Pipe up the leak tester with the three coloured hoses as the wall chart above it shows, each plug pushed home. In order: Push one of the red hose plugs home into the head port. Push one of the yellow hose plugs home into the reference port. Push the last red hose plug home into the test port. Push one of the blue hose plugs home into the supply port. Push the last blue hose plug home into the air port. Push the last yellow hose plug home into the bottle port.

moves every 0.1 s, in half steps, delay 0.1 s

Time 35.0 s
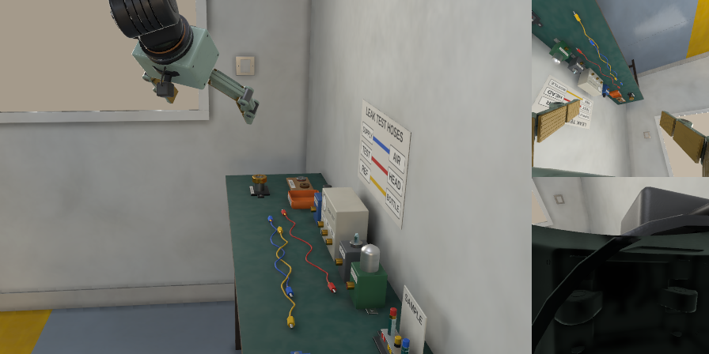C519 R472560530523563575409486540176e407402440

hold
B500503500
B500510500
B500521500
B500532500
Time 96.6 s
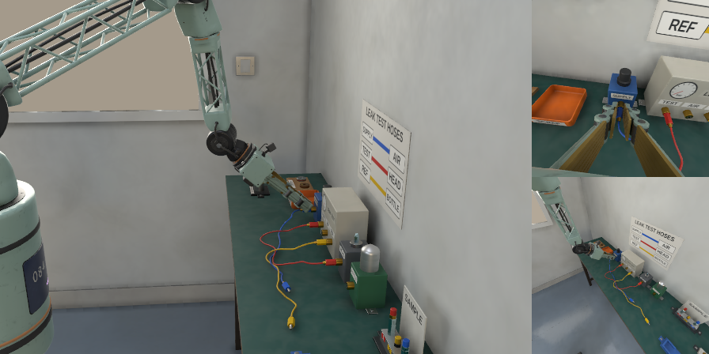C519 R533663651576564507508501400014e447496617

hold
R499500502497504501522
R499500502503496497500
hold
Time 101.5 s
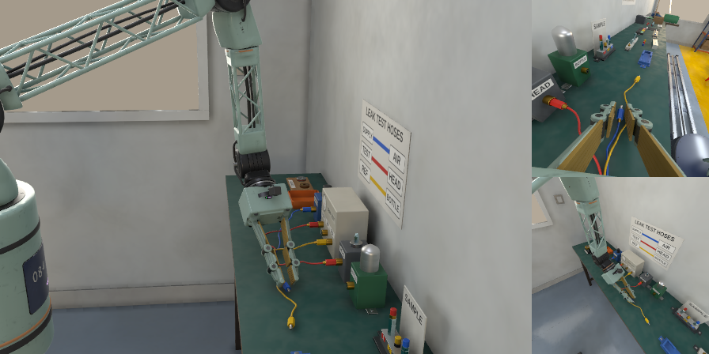C519 R514671549526566429406500466024e474499594

R511504504
R509506504
hold
R502504501
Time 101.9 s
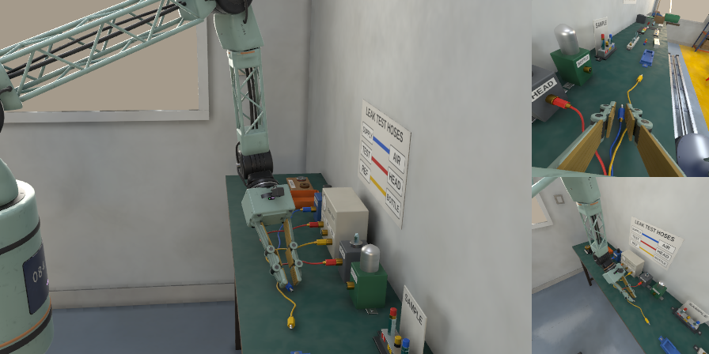C519 R516672550525566429406500466024e474500594

hold
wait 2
R500500500500500500476
R500500500
hold
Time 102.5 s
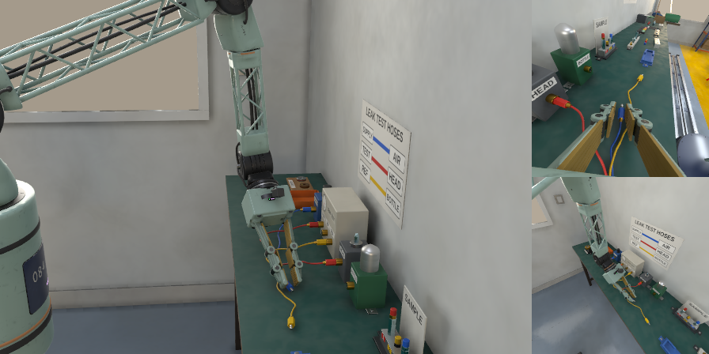C519 R516672550526566429406500466024e475501594

hold
hold
hold
hold
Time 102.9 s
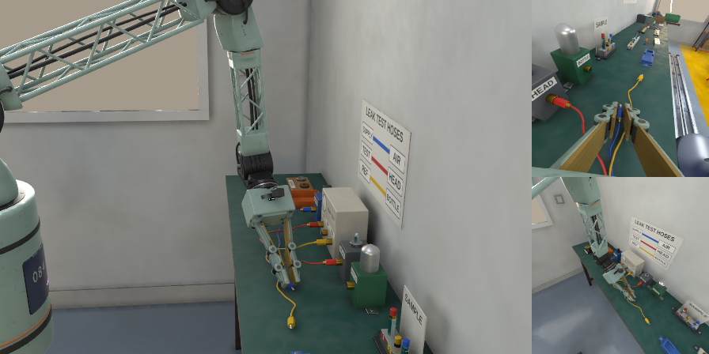C519 R516672550526566429406500466014e475501594

hold
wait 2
R500496500
R500492500
R500480504500498500500
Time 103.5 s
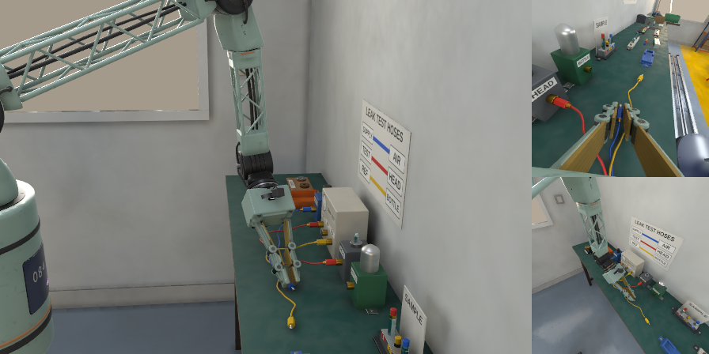C519 R516672550526566429406500466014e474501594

R500470511500494500500
R503456527500484500500
R505450543498472499500
R507448560497462501500
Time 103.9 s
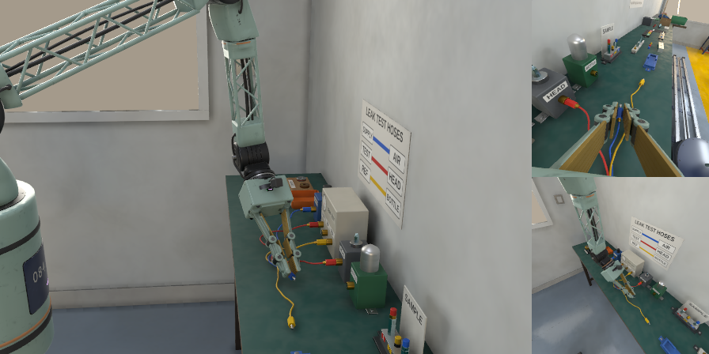C519 R516665554531566432409500458014e471495594

R510454570498454499500
R510466574498450499500
R509480576500448500500
R509492576500448500500
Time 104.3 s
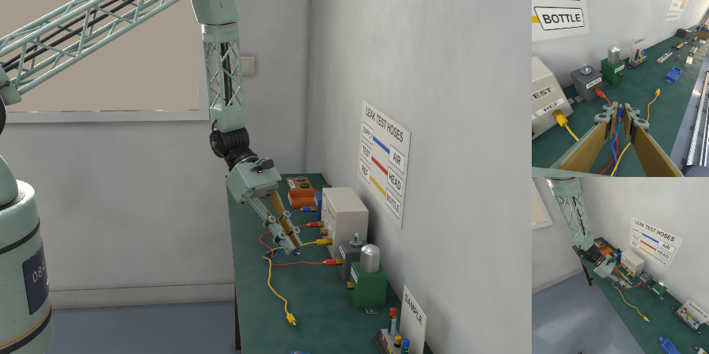C519 R518656568552565445428499431014e461485599

R512498575501450498500
R512500575503448499500
R512502575502448501500
R515500574502448501500
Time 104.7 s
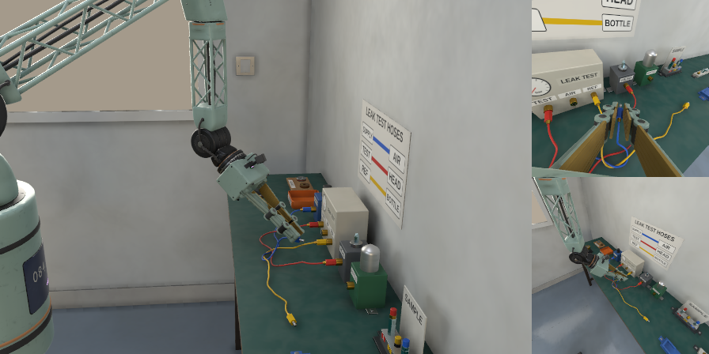C519 R520656584568565466457499410014e455483604

R517502573502448501500
R520506570502450501500
R523510564504454501500
R526518549504464501500
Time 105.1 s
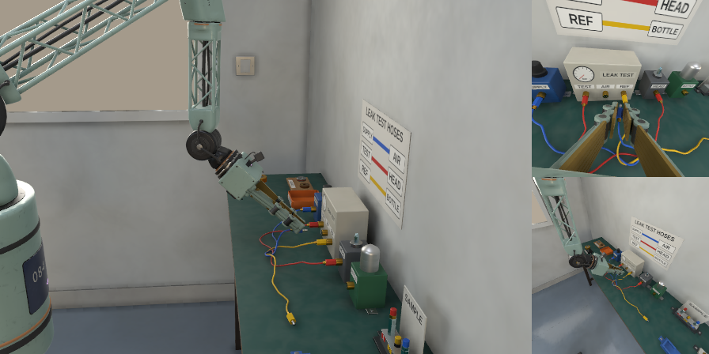C519 R523656599575565491490498401014e455483603

R528524534504474500500
R523526517503484499500
R518524505
R511514500
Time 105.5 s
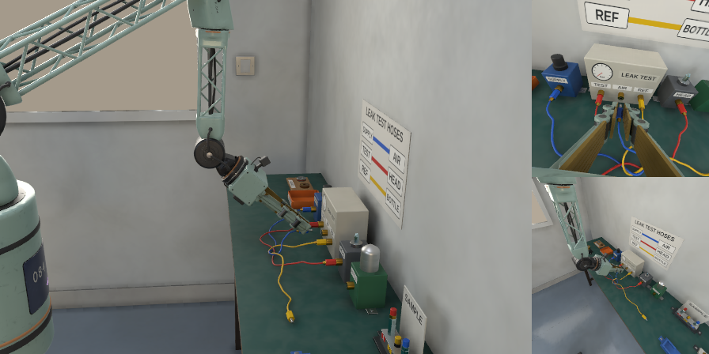C519 R527661605576565504506499400014e461487600

R507508498502500501500
hold
hold
hold
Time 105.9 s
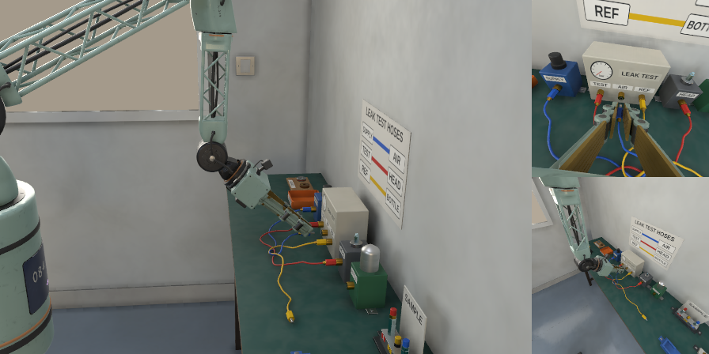C519 R529663605575566505506500400014e463489600

hold
R500500500
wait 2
R502500501
R506500500
R511500500
R513500501
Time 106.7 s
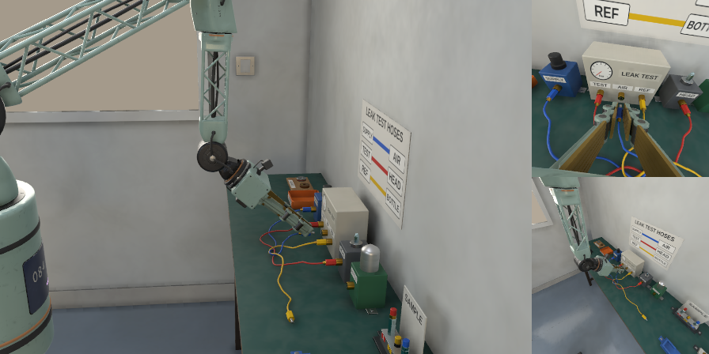C519 R529663605575566504506500400014e463489599

R513500501
R513500501
R513500501
R513500501
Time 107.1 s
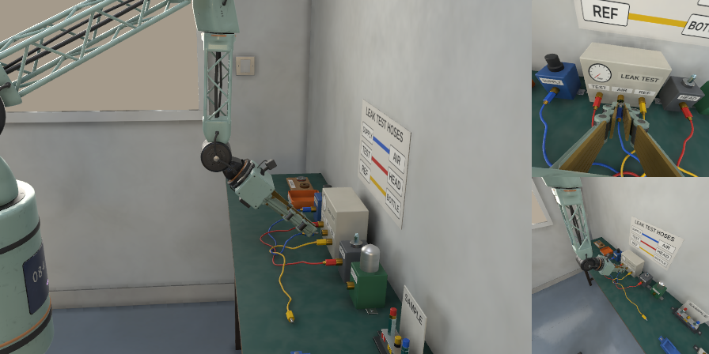C519 R532663605575566504506500400014e464489598

R513500501
R510500502
R510500502
R512500502
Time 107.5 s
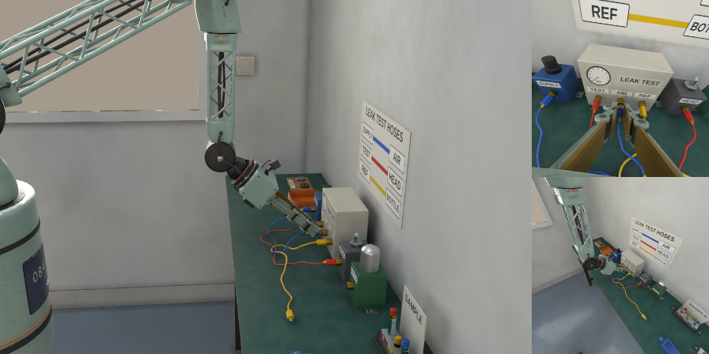C519 R534663605575566504506500400014e465489597

R515498501
R515498501
R519500501
R519500501
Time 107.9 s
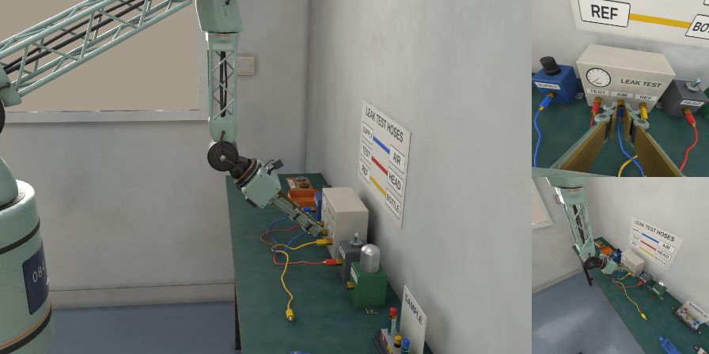C519 R536663606575566504506499400014e466489596

R523500502
R525500501
R529500503
R531500503
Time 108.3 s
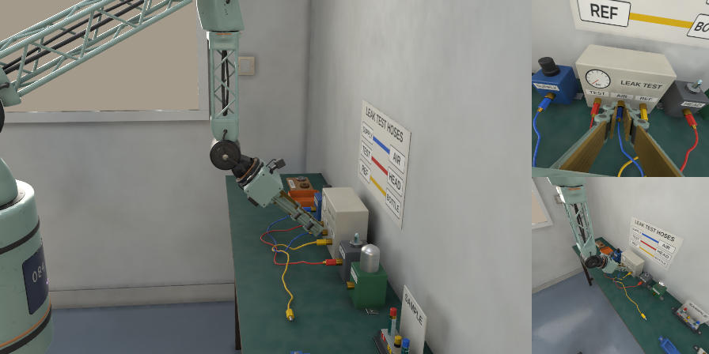C519 R537663606574567504506499400014e466488595

R531500503
R535500503
R541500505
R502502501500500500500
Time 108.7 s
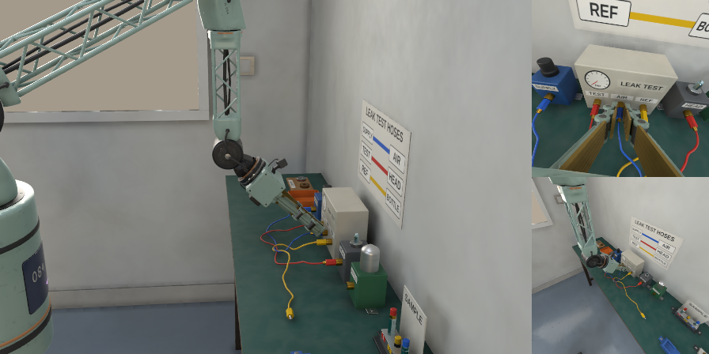C519 R537663606573568504507499400014e467488594

hold
hold
hold
hold
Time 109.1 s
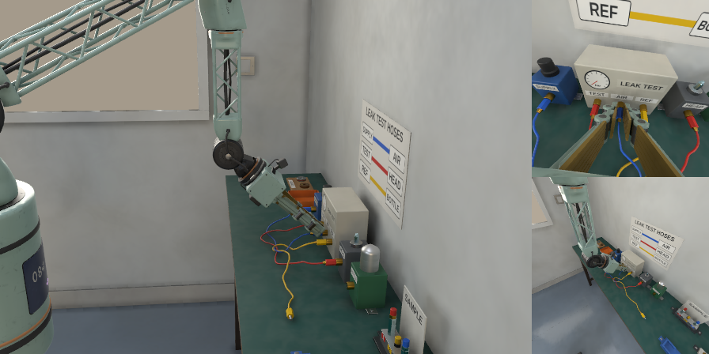C519 R537663606573568505507500400014e467488594

hold
R501502498
R496502499
hold
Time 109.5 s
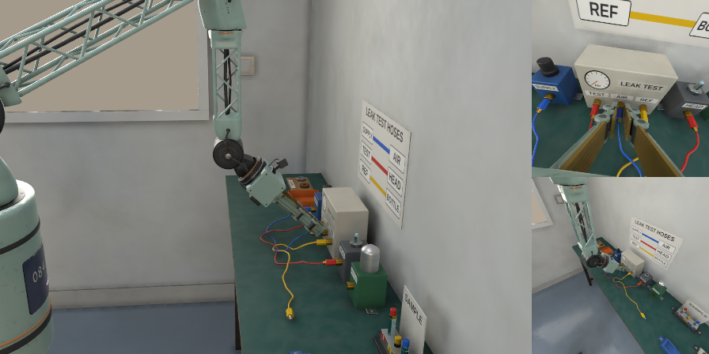C519 R537663606573568505507499400014e467487594

hold
R500500500500500500500
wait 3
R500500500500500500522
hold
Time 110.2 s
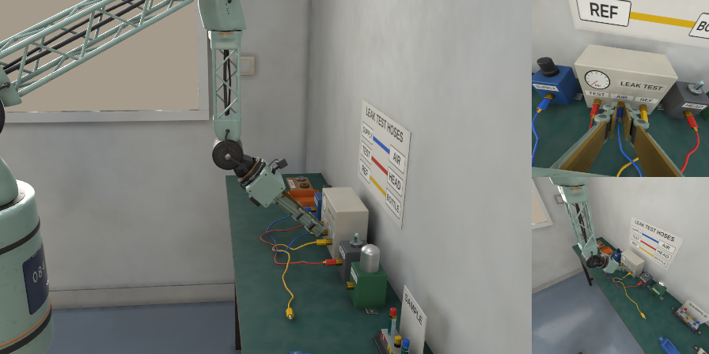C519 R537663606573568505507499400014e467488594

hold
hold
hold
hold
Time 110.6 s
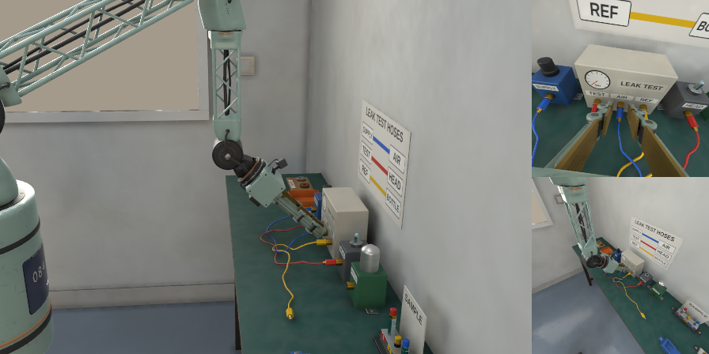C519 R537663606573568505507499400036e467488594

R498498499
R496498500
R491492501
R485484501
R481474495499502502500
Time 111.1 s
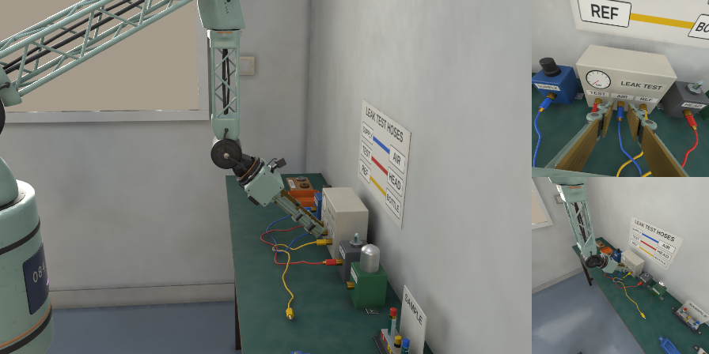C519 R536662606573568505507499400036e466487595

R475468486499508502500
R471470474500516500500
R470476456500528500500
R473486436498540499500
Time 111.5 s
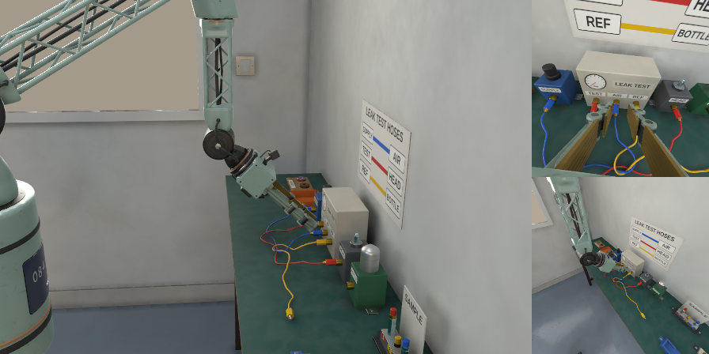C519 R531655602573568500500500400036e462481595

R477496421498550499500
R477500414496554499500
R479502410496556499500
R480500411496558499500
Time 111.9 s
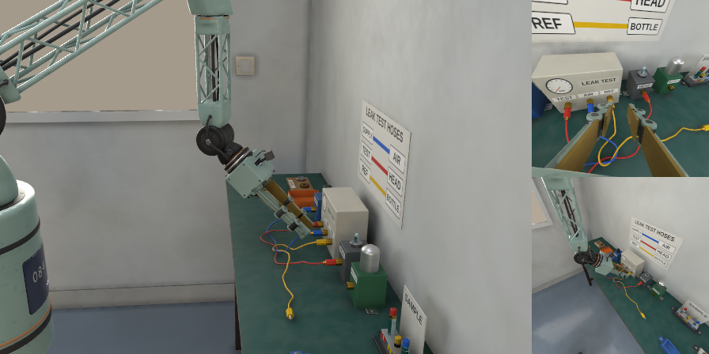C519 R526654586569568476467501405036e459479597

R480500411498558499500
R480502411497558501500
R481502409496556500500
R482502407496556500500
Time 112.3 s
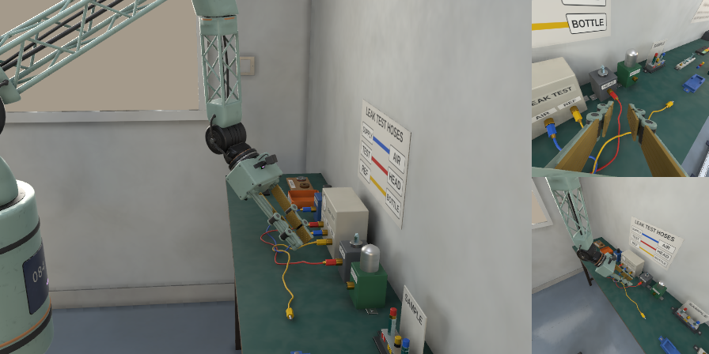C519 R522654568555568452434501425036e461480596

R479502409497556501500
R482502407497558501500
R484504408497558501500
R484508406497556501500
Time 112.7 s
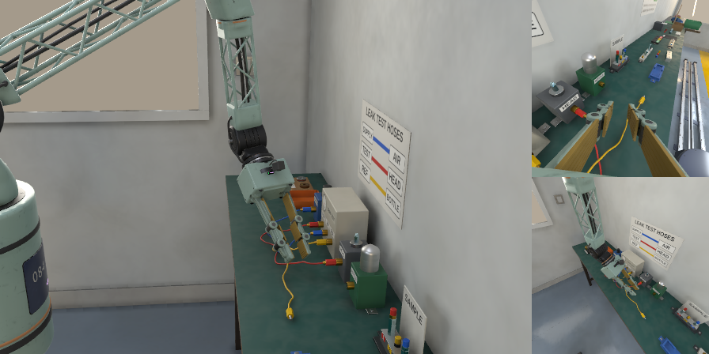C519 R519654549533567434410500456036e468482589

R484510406497554501500
R484514413498552499500
R486518424498544499500
R490514443497534501500
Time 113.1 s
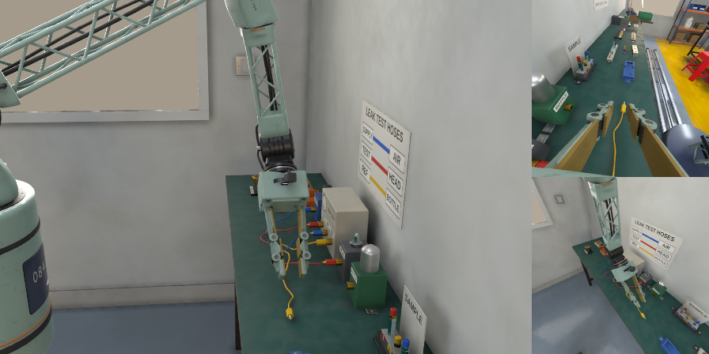C519 R516657530506567426400500492036e480486576

R496508466497520501500
R498504484498510499500
hold
R499502497500500500500
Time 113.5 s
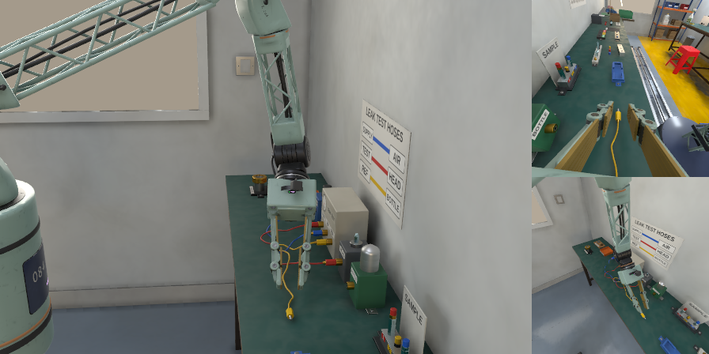C519 R515658524496566425400500506036e486490569

hold
hold
hold
R500502500500498500500
R501508498500496500500
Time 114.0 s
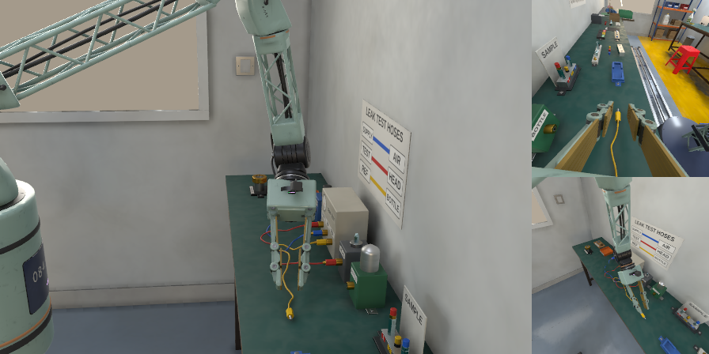C519 R515658524496566425400500506036e486490569

R500520496500492500500
R498530493500490500500
R498538489500488500500
R498540489501490498500
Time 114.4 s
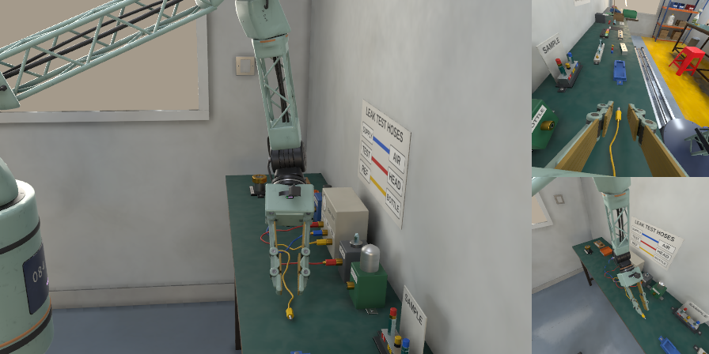C519 R515662523499566425400499501036e487493570

R499540487501494498500
R500534489
R501524492500498500500
R500514496
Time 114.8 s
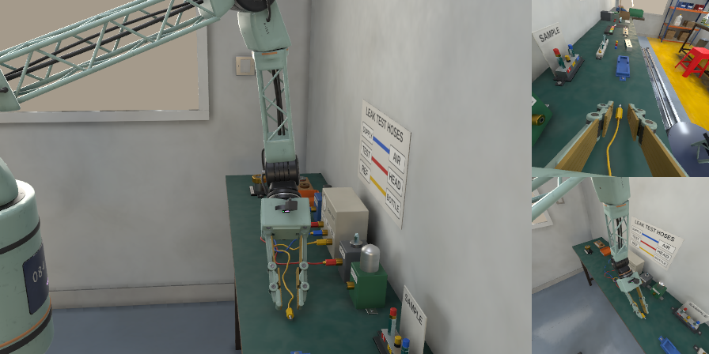C519 R514670520503566425400500496036e489499571

hold
hold
hold
R500500500500500500464
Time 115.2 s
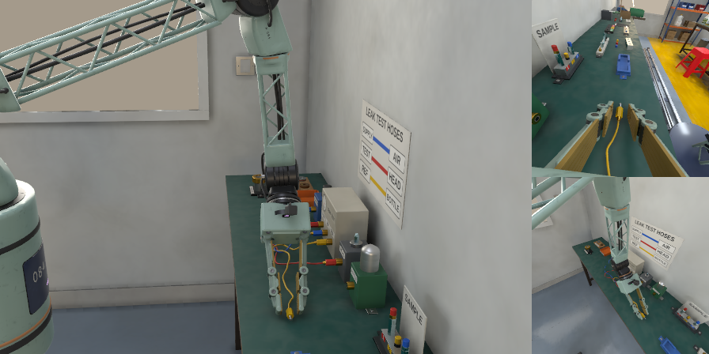C519 R514672520503566425400500496036e490501571

hold
hold
hold
hold
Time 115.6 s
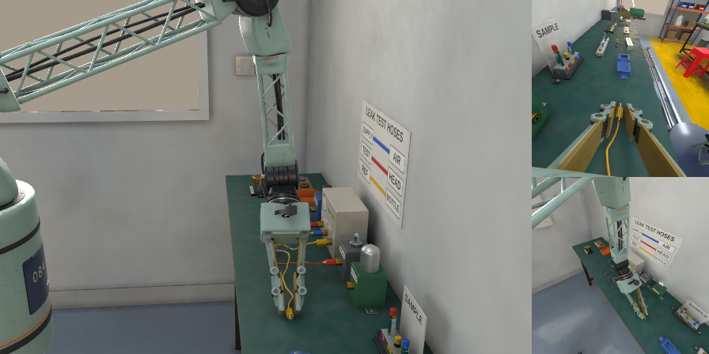C519 R514672520503566425400500496018e490501571

hold
hold
hold
hold
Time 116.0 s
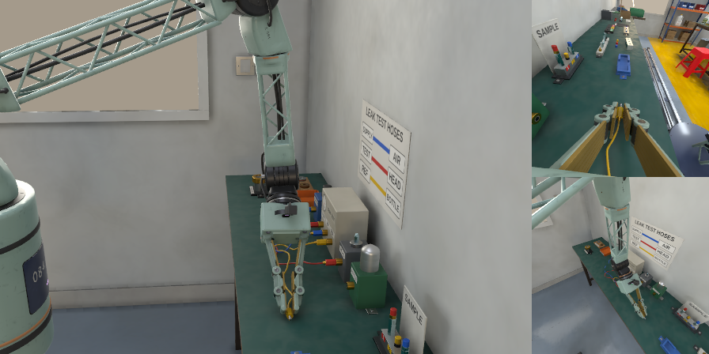C519 R514672520503566425400500496014e490501571

hold
R500496500
R500492500
R502482501500498500500
R504472501500492500500
R507462505500482500500
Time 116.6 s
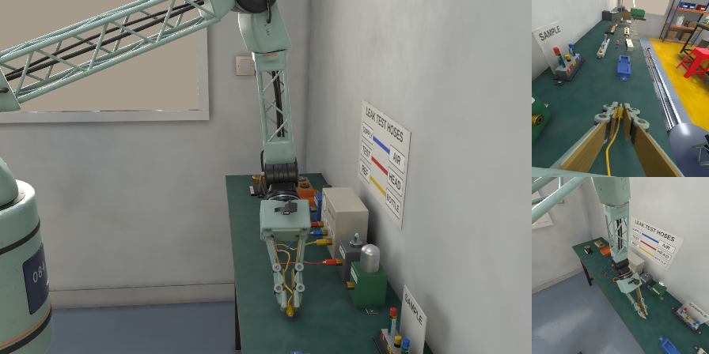C519 R515669520504566425400500494014e489499571

R508456507500470500500
R513462511500458500500
R516470515498450499500
R516484515498446499500
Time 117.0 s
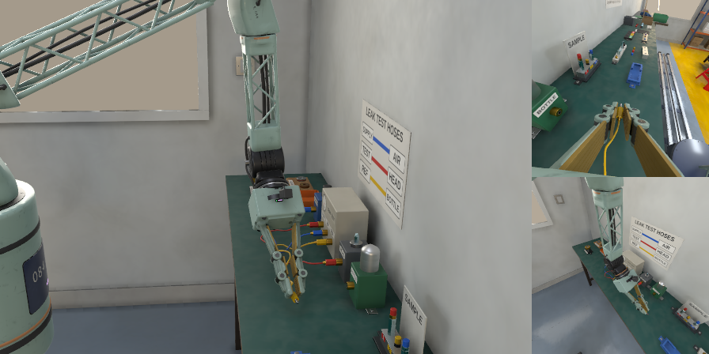C519 R517661521522567429404500471014e484489572

R516492515498446499500
R517498513500446500500
R517500513500446500500
R517502511500446500500
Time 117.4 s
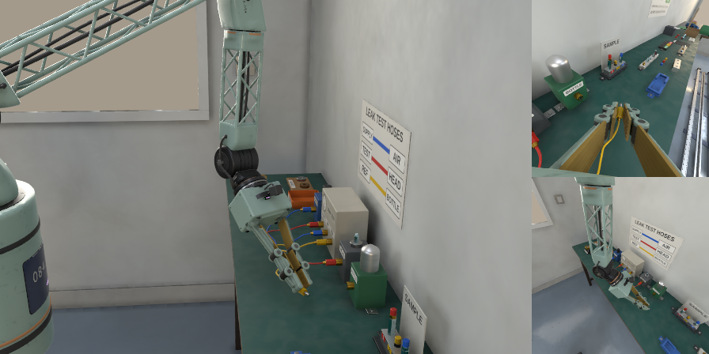C519 R520660524547566442423500437014e481486574

R520502510500446500500
R520500510502446501500
R522500510503444499500
R524500509503442499500
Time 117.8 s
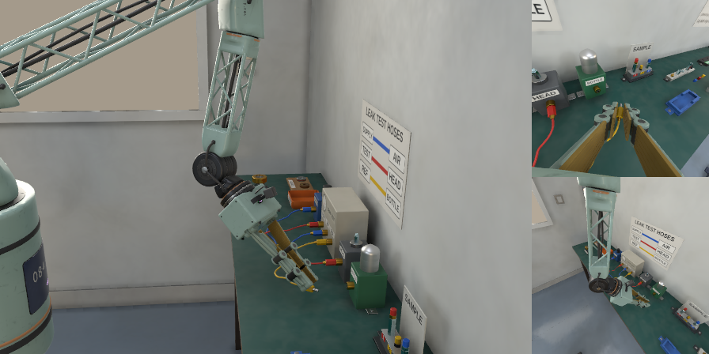C519 R524660527565567463452499412014e485487568

R526502510503442499500
R529500509503442499500
R531502508503446499500
R532504506503456499500
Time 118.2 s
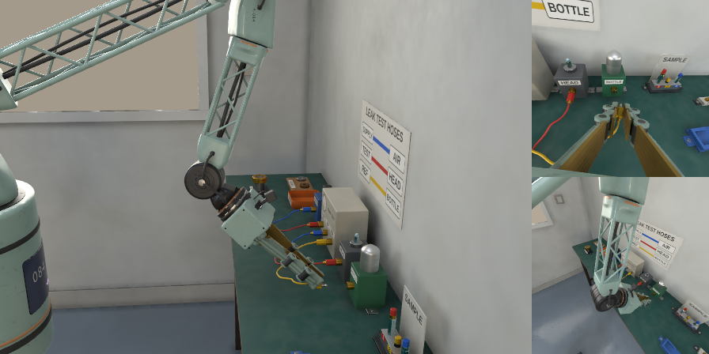C519 R529660529574567490489498401014e494489551

R531506503504466500500
R525508501503480499500
R522510498503490499500
R515508499
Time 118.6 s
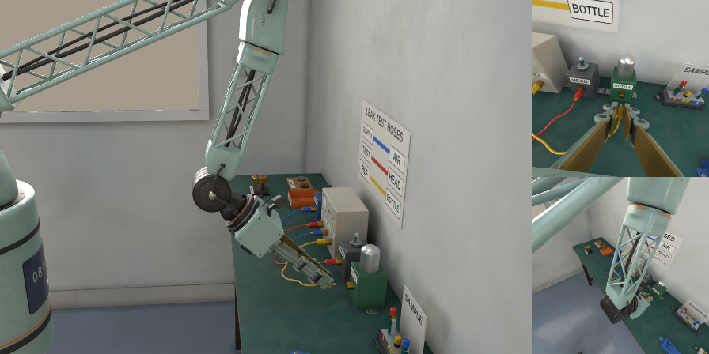C519 R534662531574567506508500400014e500490533

hold
R503502499
hold
hold
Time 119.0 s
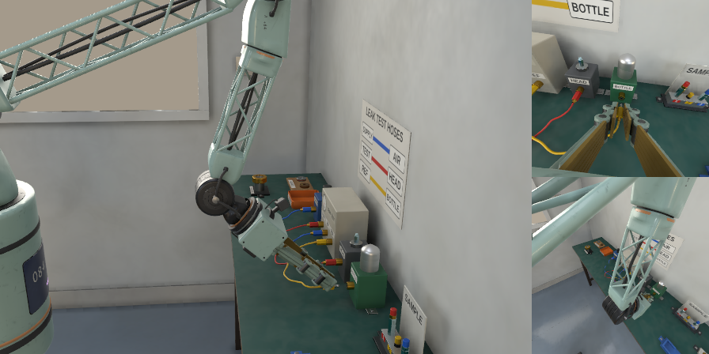C519 R535662530574566507509500400014e501492531

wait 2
R502500501
R506500500
R511500500
R513500501
